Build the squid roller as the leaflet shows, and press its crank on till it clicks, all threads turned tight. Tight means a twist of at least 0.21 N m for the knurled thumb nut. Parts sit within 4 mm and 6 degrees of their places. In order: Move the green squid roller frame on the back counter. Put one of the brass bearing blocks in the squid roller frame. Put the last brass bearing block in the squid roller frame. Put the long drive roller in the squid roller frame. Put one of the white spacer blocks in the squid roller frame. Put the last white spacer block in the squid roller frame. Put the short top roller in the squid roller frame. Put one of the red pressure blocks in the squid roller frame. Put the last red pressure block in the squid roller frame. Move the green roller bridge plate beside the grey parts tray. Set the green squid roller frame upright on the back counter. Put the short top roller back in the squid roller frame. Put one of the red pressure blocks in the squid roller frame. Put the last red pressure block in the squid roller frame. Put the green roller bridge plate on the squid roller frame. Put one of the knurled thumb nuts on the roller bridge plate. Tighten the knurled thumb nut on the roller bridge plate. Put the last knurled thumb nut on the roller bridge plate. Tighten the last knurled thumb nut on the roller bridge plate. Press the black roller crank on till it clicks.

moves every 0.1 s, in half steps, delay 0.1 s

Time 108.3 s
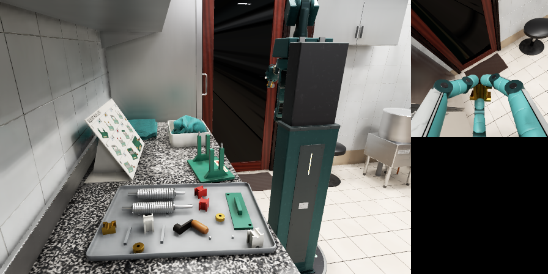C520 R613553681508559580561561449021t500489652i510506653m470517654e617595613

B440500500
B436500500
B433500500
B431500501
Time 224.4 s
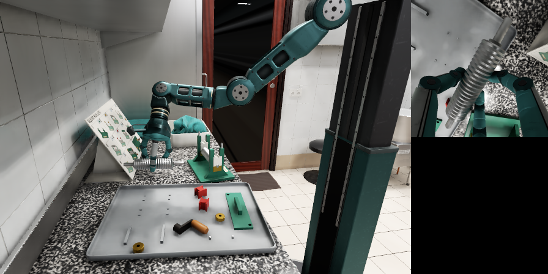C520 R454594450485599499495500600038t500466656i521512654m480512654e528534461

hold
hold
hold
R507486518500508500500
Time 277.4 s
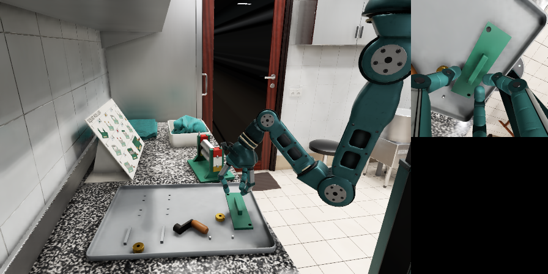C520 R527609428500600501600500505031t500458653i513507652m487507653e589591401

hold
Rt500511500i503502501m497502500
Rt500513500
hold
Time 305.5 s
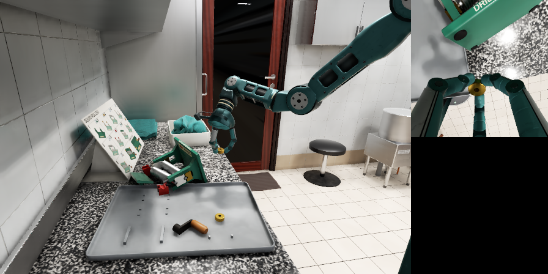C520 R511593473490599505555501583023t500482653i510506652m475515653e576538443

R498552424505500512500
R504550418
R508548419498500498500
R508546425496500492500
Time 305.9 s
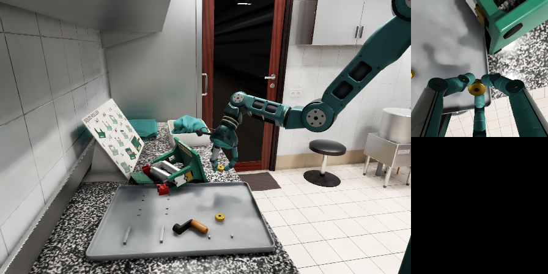C520 R511603459484598508555502583023t500482653i510506652m475515653e584548431

R509542435493500488500
R511536445493500488500
R510528455493500488500
R508522464495500488500
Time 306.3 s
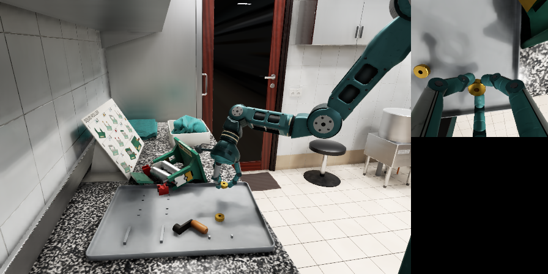C520 R513613443492600504555501583023t500482653i510506652m475515653e585550425

R507518472497500490500
R505510484498500496500
hold
hold
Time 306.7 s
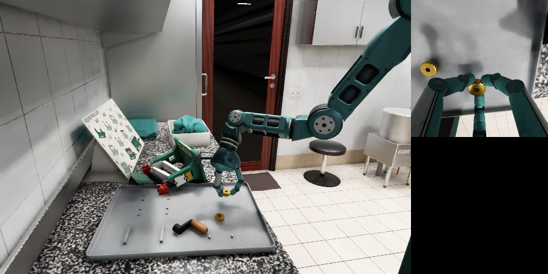C520 R514616438498600502555500583023t500482653i510506652m475515653e585550423

R500500500
R500502500
R498514500498500496500
R498526502498500494500
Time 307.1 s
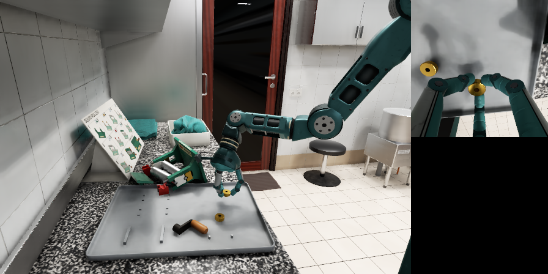C520 R515617438498600502555500583023t500482653i510506652m475515653e585550423

R498528502498500496500
R500526502
R500520502500500498500
R502514500
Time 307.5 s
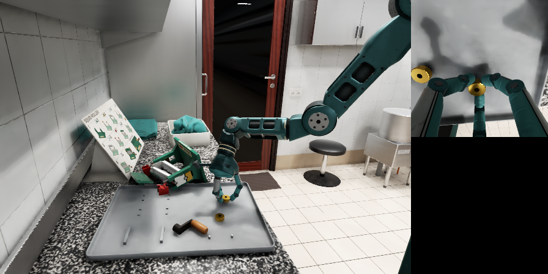C520 R514623439501600500555500583023t500482653i510506652m475515653e581548425

R500506500
hold
hold
R500500500
Rt500493500i506504500m498501500
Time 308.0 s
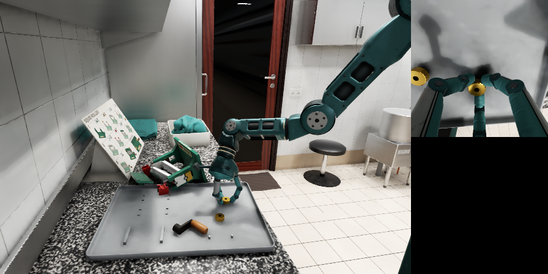C520 R514624439501600500555499583023t500482653i510506652m475515653e580547425

Rt500488500i510506499m496502500
Rt500484499m495503500
Rt500492500m497502500
Rt500502500i499500501m499500500
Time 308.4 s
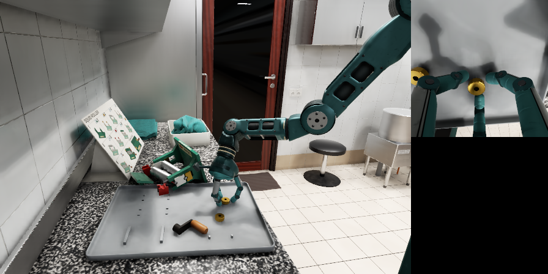C520 R514624439501600500555499583041t500469652i519511651m471517653e580547425

Rt500508500i497498501m501499499
Rt500507500i496498501
hold
hold
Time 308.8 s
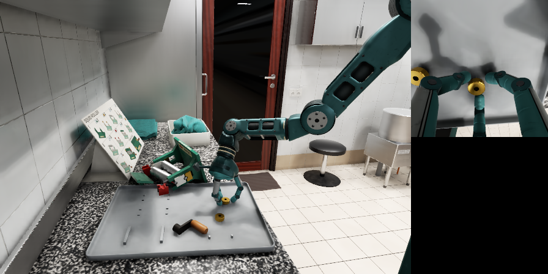C520 R514624439501600500555499583034t500476652i517510653m472516653e580547425

hold
R498482500
R498464500
R498456498500500502500
R498454494498500504500
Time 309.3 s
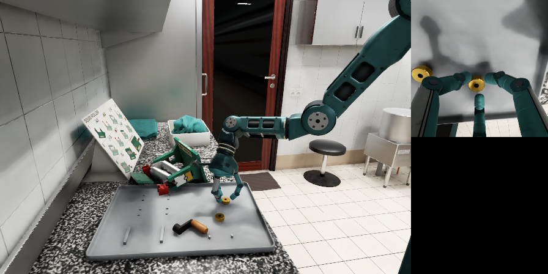C520 R514620439501600500555499583033t500476652i516509653m472516652e581548425

R493454488498500506500
R487454483501500512500
R480460469501500520500
R474464455499500528500
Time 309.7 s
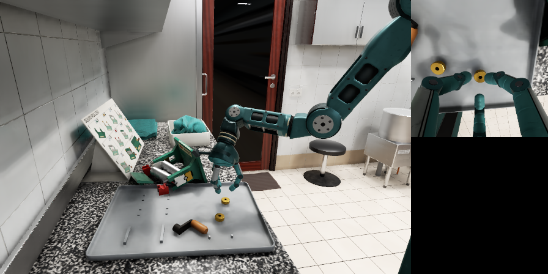C520 R512610436495600500555502583033t500476652i516509653m472516652e584550423

R471462439498500538500
R472458429498500544500
R478448425497502550500
R484438425495504552500
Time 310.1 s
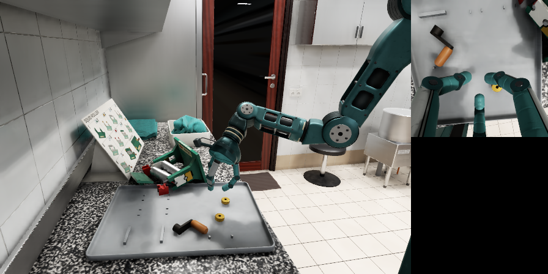C520 R506603426473596500553515583033t500476652i516509653m472516652e594555416

R494432432493506548500
R503430442492506544500
R510436455492504536500
R512444465491504528500
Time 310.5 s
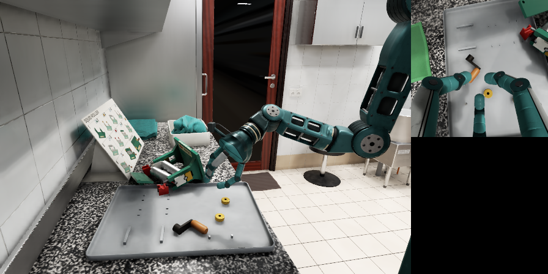C520 R503587409438578498546538580033t500476652i516509653m472516652e610559408

R513452473493504524500
R513458479495504520500
R511464485495504516500
R509470487495504512500
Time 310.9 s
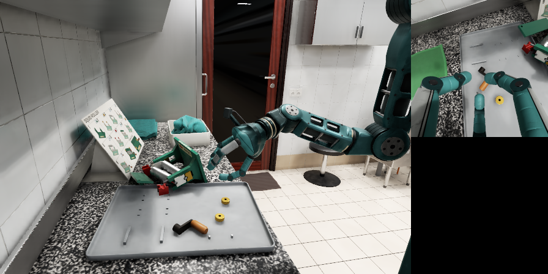C520 R505576403425566497540549577033t500476652i516509653m472516652e620559406

R508484494
R502496498500500502500
hold
hold
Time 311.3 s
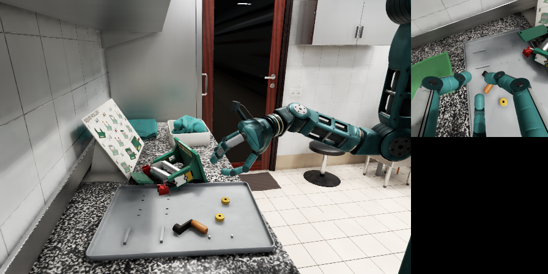C520 R507571401421561497538554575033t500476652i516509653m472516652e623559406

R500500500 B500500499
B500500490
B500500475
R500500502 B500500458
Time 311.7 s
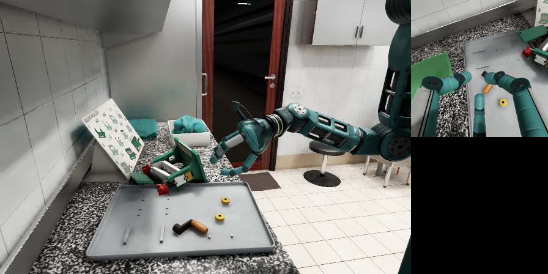C520 R507571402421561497539554575033t500476652i516509653m472516652e623559406

B500500445
B500500436
R502500502 B500500433
B500500436
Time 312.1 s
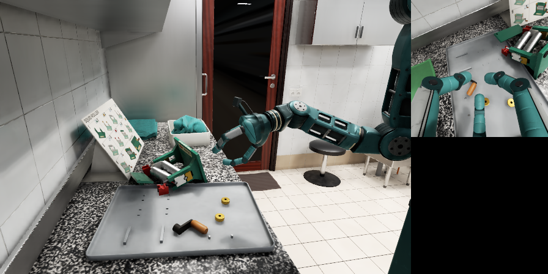C520 R510571421421561510550554568033t500476652i516509653m472516652e626559406

B500500443
B500500455
B500500471
R498500498 B501500488
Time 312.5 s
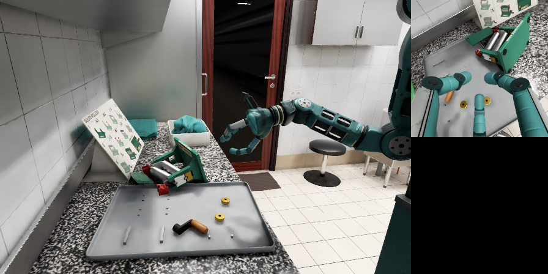C520 R517571440424561522560554559033t500476652i516509653m472516652e629559406

B507500499
B519500502
B533500501
R499502510 B545500500
